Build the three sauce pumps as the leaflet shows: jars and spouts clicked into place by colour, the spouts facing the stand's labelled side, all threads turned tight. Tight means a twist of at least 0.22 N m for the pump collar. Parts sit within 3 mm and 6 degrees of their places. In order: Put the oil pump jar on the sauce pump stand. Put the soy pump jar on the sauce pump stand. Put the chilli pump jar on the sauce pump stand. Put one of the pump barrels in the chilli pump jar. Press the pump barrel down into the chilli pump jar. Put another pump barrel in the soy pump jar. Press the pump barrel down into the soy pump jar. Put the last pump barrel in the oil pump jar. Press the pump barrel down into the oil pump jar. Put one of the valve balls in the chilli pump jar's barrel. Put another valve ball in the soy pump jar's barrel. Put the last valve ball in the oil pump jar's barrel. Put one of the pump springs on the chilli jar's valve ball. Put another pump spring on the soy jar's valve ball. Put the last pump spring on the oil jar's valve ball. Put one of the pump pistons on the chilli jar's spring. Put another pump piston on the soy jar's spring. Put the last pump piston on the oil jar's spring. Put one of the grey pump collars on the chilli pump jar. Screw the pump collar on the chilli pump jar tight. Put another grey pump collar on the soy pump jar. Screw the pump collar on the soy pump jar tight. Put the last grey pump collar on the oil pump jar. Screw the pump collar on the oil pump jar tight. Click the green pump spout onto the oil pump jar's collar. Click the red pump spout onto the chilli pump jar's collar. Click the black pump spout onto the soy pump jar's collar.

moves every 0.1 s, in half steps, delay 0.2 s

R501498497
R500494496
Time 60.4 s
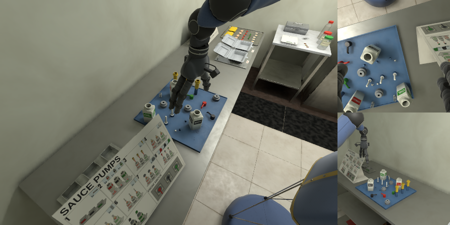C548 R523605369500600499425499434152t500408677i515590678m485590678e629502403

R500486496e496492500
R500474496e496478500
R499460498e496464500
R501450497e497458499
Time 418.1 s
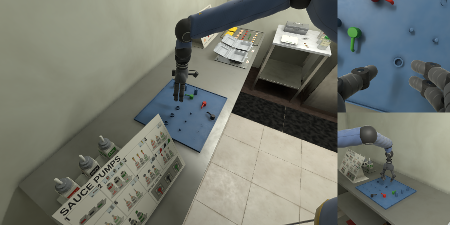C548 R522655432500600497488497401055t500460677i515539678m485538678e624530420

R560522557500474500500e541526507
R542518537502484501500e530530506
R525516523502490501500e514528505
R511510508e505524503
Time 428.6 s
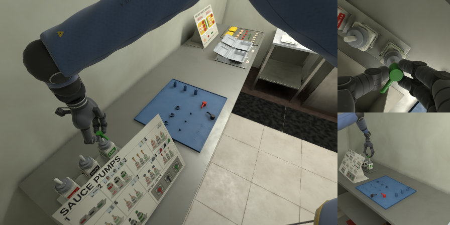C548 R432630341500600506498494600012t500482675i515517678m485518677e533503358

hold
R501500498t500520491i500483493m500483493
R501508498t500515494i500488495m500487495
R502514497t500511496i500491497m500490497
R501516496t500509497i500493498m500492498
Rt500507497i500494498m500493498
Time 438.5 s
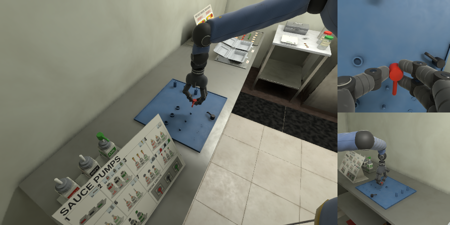C548 R532653413503600499593497464013t500482676i515517677m485518678e628529421

R405456420500470500500e395470475
R402456421499468502500e402472472
R403456422499468502500e403474468
R403456422499468502500e402472462
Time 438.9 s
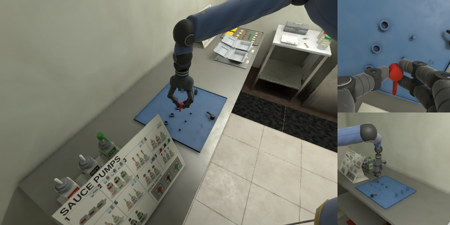C548 R511644397503600499599497485013t500482676i515517677m485518678e607521415

R403456422499466502500
R405458420500464500500
R405458420500464500500
R402458416499466502500e401476442
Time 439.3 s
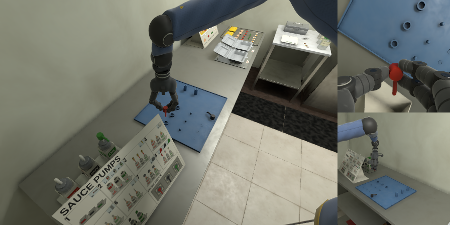C548 R493637384502600499600498506013t500482676i515517677m485518678e591516409

R405462416499466502500e405476437
R408464412502466501500e406476431
R409468411502466501500e407482427
R408468408499466502500
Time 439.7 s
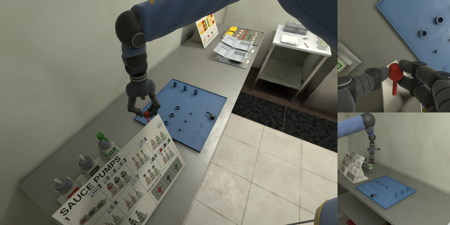C548 R471628365503600500594498534013t500482676i515517677m485518678e566509393

R411474408499466502500
R413478404500468500500
R415482403502468501500
R415484398502470501500e416498404
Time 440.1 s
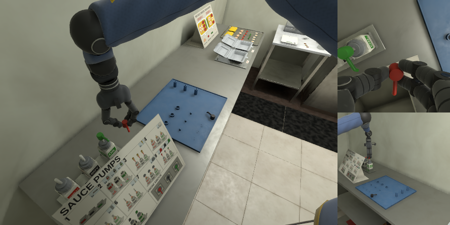C548 R452623346503600500583498556013t500482676i515517677m485518678e547506376

R419488396500472500500e421500400
R421492393499472502500e424504397
R424498392500474503500
R426502394500476503500
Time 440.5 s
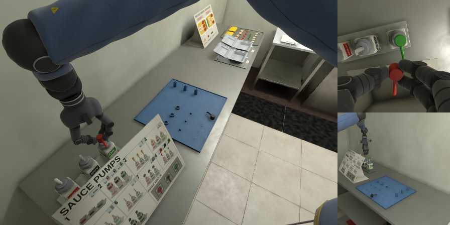C548 R434620325503600501569497572013t500482676i515517677m485518678e531505355

R426506396500480500500
R435512408500482500500
R448524424500486503500
R467528450500490503500
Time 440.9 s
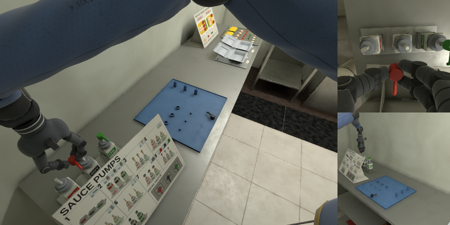C548 R418621304503600501556497583013t500482676i515517677m485518678e517508332

R484526474
R495518489
hold
hold
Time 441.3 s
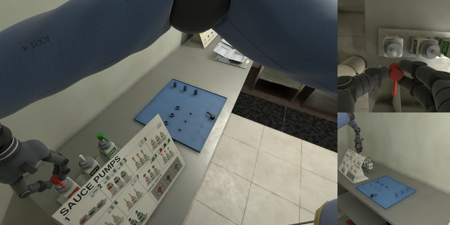C548 R412627295503600502551497586013t500482676i515517677m485518678e513513325

hold
R501498498500498500500
R501498498
hold
